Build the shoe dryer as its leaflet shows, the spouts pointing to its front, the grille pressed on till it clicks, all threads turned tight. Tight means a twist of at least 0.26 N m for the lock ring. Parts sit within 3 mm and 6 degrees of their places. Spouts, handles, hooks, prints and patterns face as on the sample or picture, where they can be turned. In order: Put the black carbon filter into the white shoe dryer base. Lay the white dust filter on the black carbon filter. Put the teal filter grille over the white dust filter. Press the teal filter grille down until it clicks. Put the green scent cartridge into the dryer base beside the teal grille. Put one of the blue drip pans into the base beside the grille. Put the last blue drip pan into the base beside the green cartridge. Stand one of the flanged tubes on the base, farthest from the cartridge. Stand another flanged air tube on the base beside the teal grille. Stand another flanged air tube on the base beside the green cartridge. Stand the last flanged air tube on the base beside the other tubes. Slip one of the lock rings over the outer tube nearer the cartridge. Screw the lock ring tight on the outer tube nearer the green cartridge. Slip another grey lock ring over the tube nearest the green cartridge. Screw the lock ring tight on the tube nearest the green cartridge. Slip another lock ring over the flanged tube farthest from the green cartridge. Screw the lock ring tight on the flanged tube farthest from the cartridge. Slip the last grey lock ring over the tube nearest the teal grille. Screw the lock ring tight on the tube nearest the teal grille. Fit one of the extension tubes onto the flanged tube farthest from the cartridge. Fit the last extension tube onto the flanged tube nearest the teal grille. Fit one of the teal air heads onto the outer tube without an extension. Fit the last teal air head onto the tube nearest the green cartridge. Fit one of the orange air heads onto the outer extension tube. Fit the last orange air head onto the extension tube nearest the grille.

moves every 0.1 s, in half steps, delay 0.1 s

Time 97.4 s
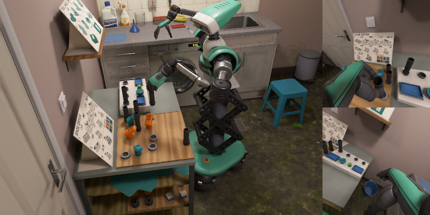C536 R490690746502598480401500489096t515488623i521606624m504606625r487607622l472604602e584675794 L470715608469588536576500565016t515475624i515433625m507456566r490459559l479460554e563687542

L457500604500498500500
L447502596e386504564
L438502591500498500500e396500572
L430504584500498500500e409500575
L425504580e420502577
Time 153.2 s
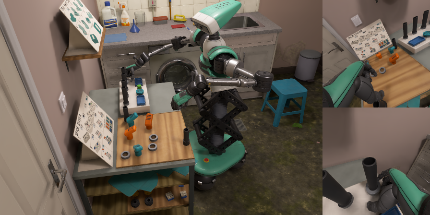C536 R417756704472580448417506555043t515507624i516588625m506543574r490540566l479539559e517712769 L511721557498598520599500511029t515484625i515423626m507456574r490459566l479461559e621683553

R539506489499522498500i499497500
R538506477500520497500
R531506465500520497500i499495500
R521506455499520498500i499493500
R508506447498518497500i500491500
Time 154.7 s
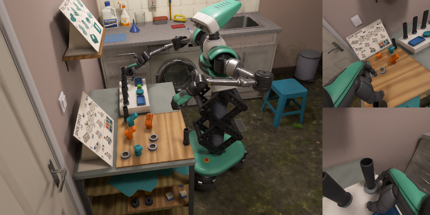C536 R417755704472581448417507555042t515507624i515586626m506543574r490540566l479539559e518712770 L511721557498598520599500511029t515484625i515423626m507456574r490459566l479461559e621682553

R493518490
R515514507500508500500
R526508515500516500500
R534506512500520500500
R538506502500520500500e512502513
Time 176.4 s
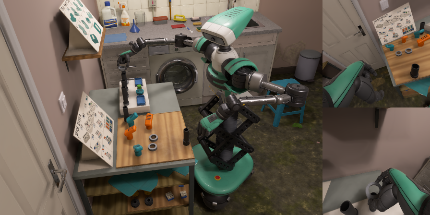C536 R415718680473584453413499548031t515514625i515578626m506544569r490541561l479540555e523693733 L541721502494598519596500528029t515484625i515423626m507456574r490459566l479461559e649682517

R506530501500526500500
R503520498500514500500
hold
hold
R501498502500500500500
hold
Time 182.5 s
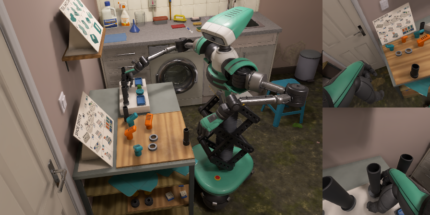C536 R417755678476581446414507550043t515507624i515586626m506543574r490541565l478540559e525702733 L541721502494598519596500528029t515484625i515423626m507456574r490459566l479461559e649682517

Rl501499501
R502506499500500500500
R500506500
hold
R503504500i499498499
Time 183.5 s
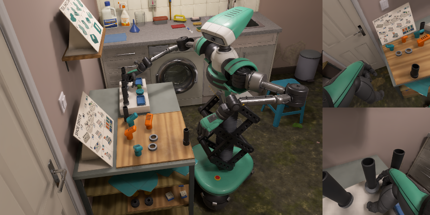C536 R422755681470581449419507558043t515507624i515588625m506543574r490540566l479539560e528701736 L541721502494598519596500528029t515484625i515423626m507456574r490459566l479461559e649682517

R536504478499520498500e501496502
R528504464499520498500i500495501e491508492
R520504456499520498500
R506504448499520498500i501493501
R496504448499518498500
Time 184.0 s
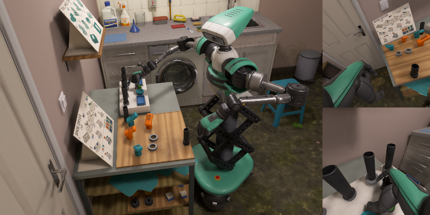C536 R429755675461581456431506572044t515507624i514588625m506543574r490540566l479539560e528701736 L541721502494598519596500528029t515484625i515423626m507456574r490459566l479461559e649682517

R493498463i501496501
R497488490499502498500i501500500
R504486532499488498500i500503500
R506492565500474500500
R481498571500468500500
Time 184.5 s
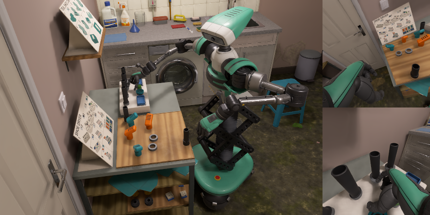C536 R429754672461581456432507573042t515507624i515585626m506543574r490540566l479539560e525703733 L541721502494598519596500528029t515484625i515423626m507456574r490459566l479461559e649682517

R453498554500468500500
R437498516500468500500
R442500486500470500500
R466508481500480500500
R491514492
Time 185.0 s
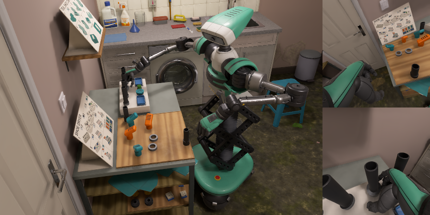C536 R418754679475581447414507551042t515507624i515586626m506543574r490540566l479539560e526701734 L541721502494598519596500529029t515484625i515423626m507456574r490459566l479461559e649682517

R515512507501506502500
R526506515500516500500
R535504514500520500500
R538504502500520500500
R539506489499520498500
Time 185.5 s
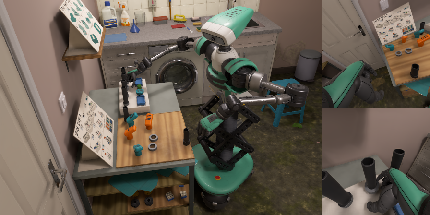C536 R423755680469581450420506560044t515507624i516589626m506543574r490540566l479539560e528700736 L541721502494598519596500528029t515484625i515423626m507456574r490459566l479461559e649682517

R538506477499520498500
R531506465500520497500i499495500
R521506455500520497500i499493500e480516483
R506506448499520498500i500492500
R498504447498518497500i501491500
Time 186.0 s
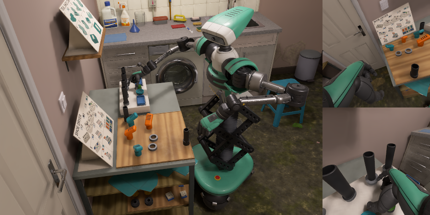C536 R429755674459581457432505574043t515507624i513587625m506543574r490540566l479539560e526703734 L541721502494598519596500528029t515484625i515423626m507456574r490459566l479461559e649682517

R494498462498510497500
R497488490499502498500i501498500
R505486531500488500500i500503500
R506492565500474500500
R483498572500468500500i500503500
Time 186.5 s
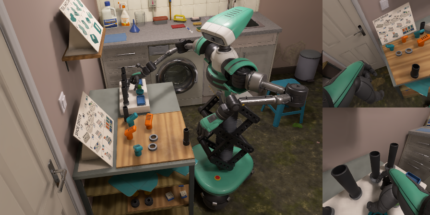C536 R429754672461581456432507573041t515507624i515584625m506543574r490540566l479539560e525704733 L541721502494598519596500528029t515484625i515423626m507456574r490459566l479461559e649682517

R453500554500466500500
R437498516498466501500
R441500487498470501500
R466508481500482500500
R493514490
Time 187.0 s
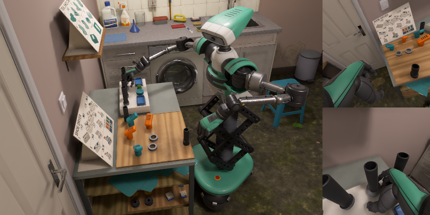C536 R418754679475580446414507551042t515507624i515586625m506543574r490540566l479539560e526701735 L541721502494598519596500529029t515484625i515423626m507456574r490459566l479461559e649682517

R515512507500506500500
R526506515500516500500
R534504512500520500500
R538504502500520500500i499499501
R539504489500520497500
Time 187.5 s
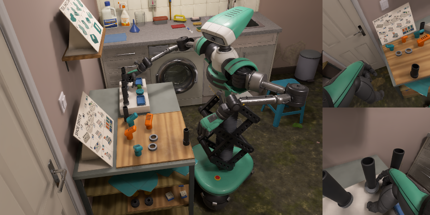C536 R423756680469580449420506560044t515507624i516589625m506543574r490540566l479539560e529700736 L541721502494598519596500528029t515484625i515423626m507456574r490459566l479461559e649682517

R536504478500520497500
R529506466499520498500i499495500
R521506455499520498500i499493500
R508506447499520498500e470526473
R497504445498516497500i501491500
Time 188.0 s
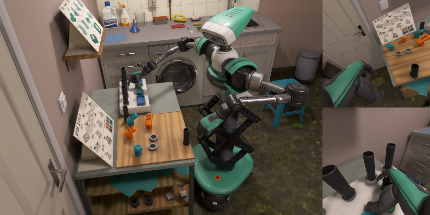C536 R429755675460581456431506572044t515507624i513590625m506543574r490540566l479539560e528702736 L541721502494598519596500528029t515484625i515423626m507456574r490459566l479461559e649682517

R494498462498510497500
R497490490499502498500i501498500
R505486531500488500500i500503500
R505492564500474500500i500504500
R482498570500468500500
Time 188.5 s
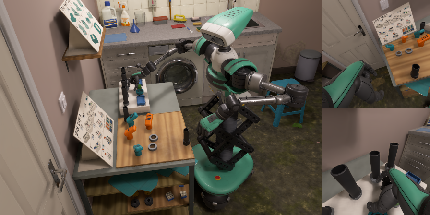C536 R429754672461581456432507573042t515507624i515584625m506543574r490540566l479539560e525704733 L541721502494598519596500528029t515484625i515423626m507456574r490459566l479461559e649683517

R453500554500466500500
R439498518500466500500
R442498488500470500500
R465506479500482500500
R489514488
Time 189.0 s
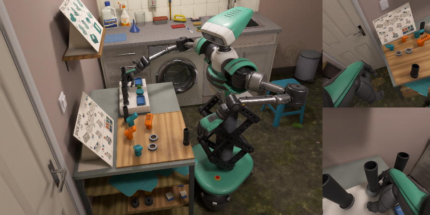C536 R418754679475581446414507551042t515507624i515586625m506543574r490540566l479539560e526701735 L541721502494598519596500528029t515484625i515423626m507456574r490459566l479461559e649683517

R503512498
R504506502
R501504502500500500500
R500504500
R501504502
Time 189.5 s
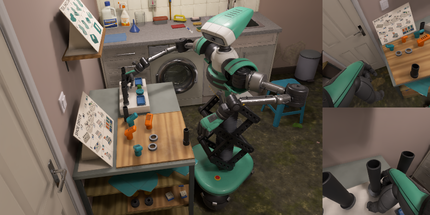C536 R418756678475581446414507550043t515507624i516587625m506543574r490540566l479539560e525702733 L541721502494598519596500528029t515484625i515423626m507456574r490459566l479461559e649683517

R513504511500508500500
R526504518500516500500
R535504514499520498500
R540504503500520497500
R539504489500520497500i498498500
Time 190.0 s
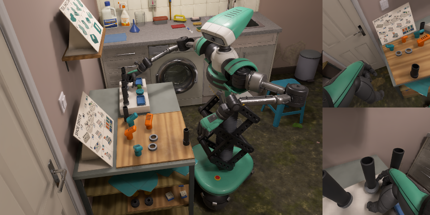C536 R422756681469580449419506559043t515507624i516588625m506543574r490540566l479539560e528701736 L541721502494598519596500528029t515484625i515423626m507456574r490459566l479461559e649683517

R536504478500520497500i498496501
R528504464499520498500
R521506455499520498500i499493501
R508506447499518498500i501491500
R497506445498516497500i502490500e467528465
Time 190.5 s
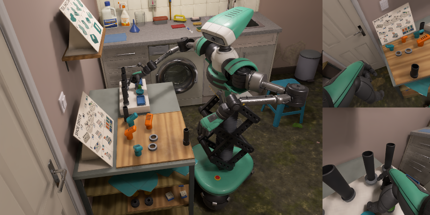C536 R429756675460581457432505573046t515507624i512592625m506543574r490540566l479539560e528702736 L541721502494598519596500528029t515484625i515423626m507456574r490459566l479461559e649683517

R492498459i503491500
R497490485i502495500
R504488529499488498500i501501500
R505492564500474500500i500504500
R482496573500468500500i500505500
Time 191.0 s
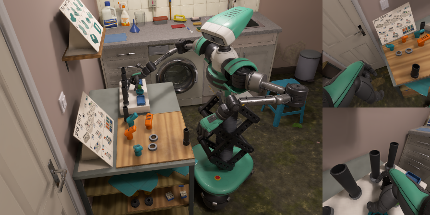C536 R429755673461581456432507573041t515507624i515582625m506543574r490540566l479539560e525704733 L541722502494598519596500528029t515484625i515423626m507456574r490459566l479461559e649682517

R454498556498466501500
R439498518498466501500
R441500487500470500500
R465508479500482500500
R493516490
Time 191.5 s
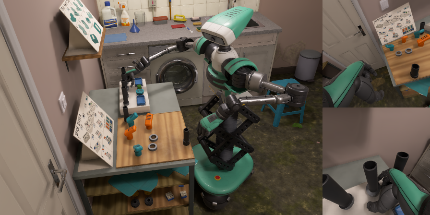C536 R418754679475581446414508551042t515507624i515586625m506543574r490540566l479539560e526701734 L541721502494598519596500529029t515484625i515423626m507456574r490459566l479461559e649682517

R515514507501506502500
R526504515501516502500
R534504512500520500500
R540504503499520498500
R539504489500520497500i498498500
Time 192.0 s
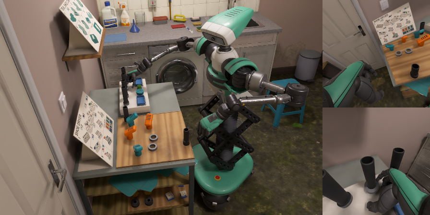C536 R422756681469580449419506558044t515507624i516588625m506543574r490540566l479539560e528701736 L541721502494598519596500528029t515484625i515423626m507456574r490459566l479461559e649682517

R536504478500520497500i498496500
R528504464499520498500i499495501
R521504455499520498500i500493501
R506500448499518498500e470524473
R497500445499516498500i502492501
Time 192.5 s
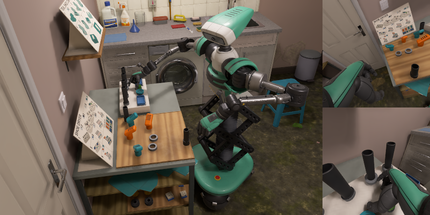C536 R429757675461581456432507573044t515507624i512589625m506543574r490540566l479539560e528703735 L541721502494598519596500528029t515484625i515423626m507456574r490459566l479461559e649682517

R492492459498510501500i503495501
R496484488500502500500i503499500
R504486532500488500500i501502500
R506494565500474500500i500504499
R482498570500468500500
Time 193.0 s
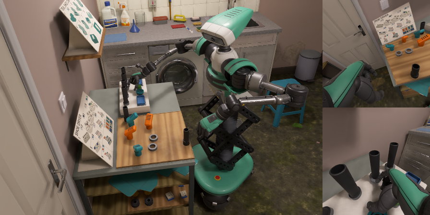C536 R429755673461581456432507573041t515507624i515583626m506543574r490540566l479539560e525704733 L541721502494598519596500528029t515484625i515423626m507456574r490459566l479461559e649683517

R453498554500466500500
R437498516498466501500i500501500
R442500486498470501500
R465508479500482500500
R491514492
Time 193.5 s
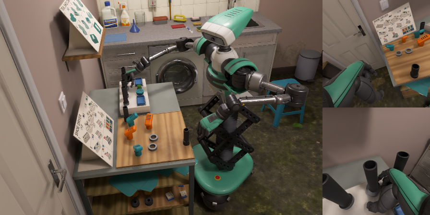C536 R418755679475580446414507551043t515507624i515586625m506543574r490540566l479539560e526702735 L541721502494598519596500528029t515484625i515423626m507456574r490459566l479461559e649683517

R515512507500506500500
R526506515500516500500
R534504512500520500500
R538504502500520500500
R539504489500520500500i498497500
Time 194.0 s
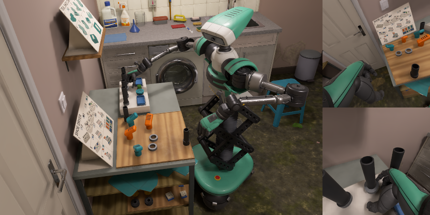C536 R422756681470580449419507559044t515507624i516588625m506543574r490540566l479539560e528701736 L541721502494598519596500528029t515484625i515423626m507456574r490459566l479461559e649682517

R538504477500520497500
R528504464500520497500
R520504453499518498500i500494501
R506500448497518500500e473524473
R495500446497516500500i503493501
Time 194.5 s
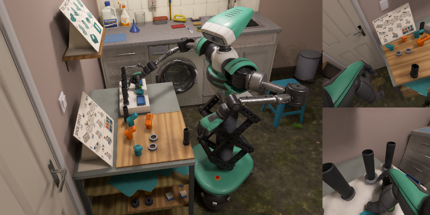C536 R429757675461581456431506572044t515507624i512589625m506543574r490540566l479539560e528703735 L541721502494598519596500528029t515484625i515423626m507456574r490459566l479461559e649682517

R492492459500510500500i503495500
R497486485500502500500i503499500
R504488529500486500500i501502500
R503494565500474500500i500504500
R482496573500468500500
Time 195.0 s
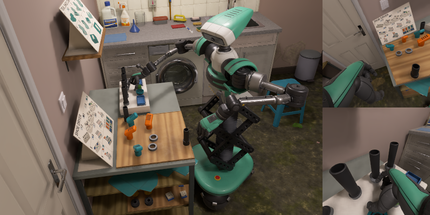C536 R429755673461581456432507573041t515507624i516583626m506543574r490540566l479539560e525705733 L541722502494598519596500528029t515484625i515423626m507456574r490459566l479461559e649682517

R453496554499468498500
R437498516500468500500
R442500486498470501500
R466508481500480500500
R491514492
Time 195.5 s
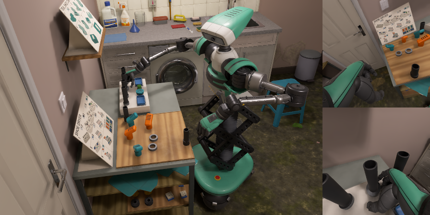C536 R418755679475580446415508551042t515507624i515586625m506543574r490540566l479539560e526702734 L541721502494598519596500528029t515484625i515423626m507456574r490459566l479461559e649682517

R515512507501506502500
R528506514501516502500
R534504512500520500500
R538504502499520498500
R539504489499520498500i498498500
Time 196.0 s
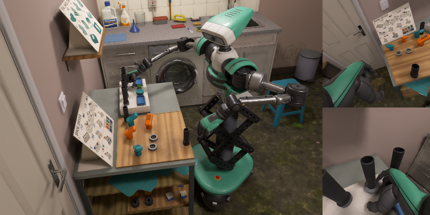C536 R422757681470581449419506558043t515507624i516588625m506543574r490540566l479539560e528702735 L541721502494598519596500528029t515484625i515423626m507456574r490459566l479461559e649682517

R537504480499520498500
R530496480499516498500i498495500
R519488489i499494500
R487488512502490499500i500496500
R454494529502476499500i501500500
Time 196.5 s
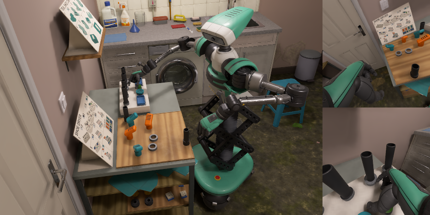C536 R429755678464580453427507568042t515507624i514585625m506543574r490540566l479539560e530701737 L541721502494598519596500528029t515484625i515423626m507456574r490459566l479461559e649682517

R437498516500468500500i501502500
R442498488498470501500e469512475
R464498482500480500500
hold
hold
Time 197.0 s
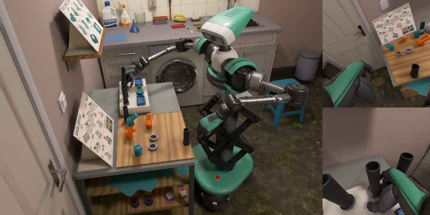C536 R417755679476581446414507550043t515507624i515586625m506543574r490540566l479539560e525702733 L541721502494598519596500528029t515484625i515423626m507456574r490459566l479461559e649682517

hold
hold
hold
hold
R500502500
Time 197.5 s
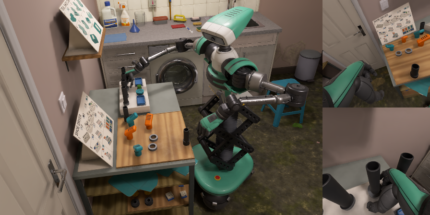C536 R417755679476581446414507550043t515507624i515586625m506543574r490540566l479539560e525702733 L541721502494598519596500528029t515484625i515423626m507456574r490459566l479461559e649682517

hold
hold
hold
R497502502504508502500
R494504505506516505500
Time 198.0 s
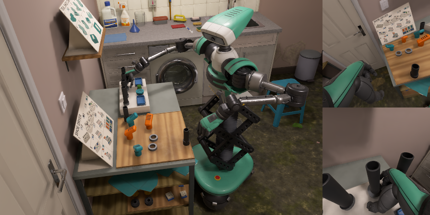C536 R417755679475581447414507550043t515507624i515586625m506543574r490540566l479539560e525702733 L541721502494598519596500528029t515484625i515423626m507456574r490459566l479461559e649682517

R492504503509520506500
R491506502509518506500t500503500i500497500
R496518501505512504500t500505500i500494500
R498530501
R500524500t500504500i500495500
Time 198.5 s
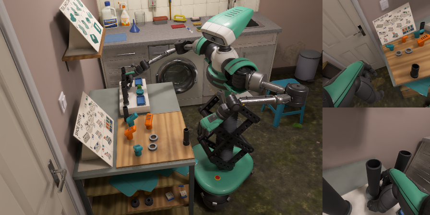C536 R415758680465583456421500562037t515510624i515582625m506543574r490540566l479539560e523705731 L541721502494598519596500528029t515484625i515423626m507456574r490459566l479461559e649682517

Rt500503500i500495500
Rt500503500i500495500
Rt500504500i501500500
Rt501500500i500499500
Rt501511499i501488499m500500499r500500499l500500499
Rt502522496i502476495m500500497r500500497l500500497
Rt503531493i504468491l501500497
Rt502530493m500500497r500500497
Rt502532492i504468491m500500497r500500497l501501497
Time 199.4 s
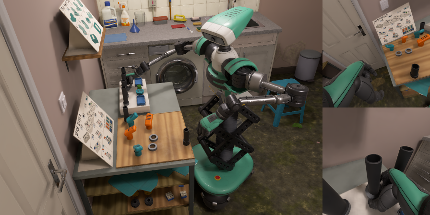C536 R415761680465583456421500562029t515516624i515576625m506543572r490540563l479539557e523706730 L541721502494598519596500528029t515484625i515423626m507456574r490459566l479461559e649682517

R502496499m500500497
Rm500500497r500500497l500500498
Rm500500497r500501497l500500498
hold
Ri504467490m500500497r500501498l500501498
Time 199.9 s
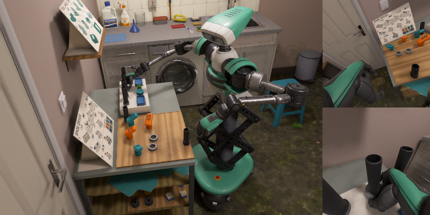C536 R415760680465583456421500562029t515516624i515577625m506544567r490540559l479540553e523706731 L541721502494598519596500528029t515484625i515423626m507456574r490459566l479461559e649682517

hold
R502498499500506500500
R504498499500518500500m500501498r500501499l500501499
R504498499500526500500
R504498499500530500500
